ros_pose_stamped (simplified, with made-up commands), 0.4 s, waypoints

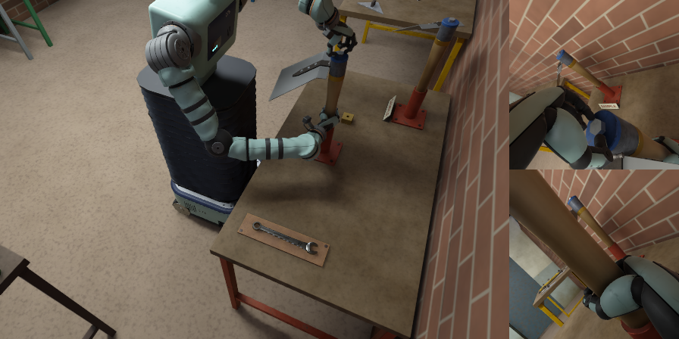R 496 34 845, -47 88 0, 88 47 0, 0, tips 13 39 102, 18 47 102, 4 38 103. L 513 1 1079, 0 0 -100, -67 -74 0, 13, tips 13 -21 90, 14 -58 92, 5 -36 61. Base. Camera 674 -906 1657, -28 56 -78, 91 42 -3
right_pose: {position: {x: 0.4959, y: 0.0341, z: 0.8450}, orientation: {x: -0.364, y: -0.608, z: -0.363, w: 0.605}}
right_gripper: {position: 0.0000}
right_thumb: {thumb_x: 0.0134, thumb_y: 0.0387, thumb_z: 0.1016}
right_index: {index_x: 0.0177, index_y: 0.0474, index_z: 0.1025}
right_middle: {middle_x: 0.0041, middle_y: 0.0378, middle_z: 0.1027}
left_pose: {position: {x: 0.5128, y: 0.0012, z: 1.0785}, orientation: {x: -0.932, y: 0.361, z: 0.000, w: 0.000}}
left_gripper: {position: 0.0135}
left_thumb: {thumb_x: 0.0134, thumb_y: -0.0209, thumb_z: 0.0899}
left_index: {index_x: 0.0145, index_y: -0.0578, index_z: 0.0917}
left_middle: {middle_x: 0.0052, middle_y: -0.0363, middle_z: 0.0612}
base: {forward: 0.0000, left: 0.0000, turn_left: 0.000}

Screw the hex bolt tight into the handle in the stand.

right_pose: {position: {x: 0.4962, y: 0.0336, z: 0.8451}, orientation: {x: -0.364, y: -0.608, z: -0.363, w: 0.605}}
right_thumb: {thumb_x: 0.0121, thumb_y: 0.0475, thumb_z: 0.0979}
right_index: {index_x: 0.0178, index_y: 0.0432, index_z: 0.1016}
right_middle: {middle_x: 0.0036, middle_y: 0.0351, middle_z: 0.1014}
left_pose: {position: {x: 0.5131, y: -0.0003, z: 1.0779}, orientation: {x: -0.922, y: 0.387, z: 0.001, w: 0.000}}
left_gripper: {position: 0.0060}
left_thumb: {thumb_x: 0.0146, thumb_y: -0.0259, thumb_z: 0.0901}
left_index: {index_x: 0.0144, index_y: -0.0528, index_z: 0.0917}
left_middle: {middle_x: 0.0052, middle_y: -0.0363, middle_z: 0.0627}
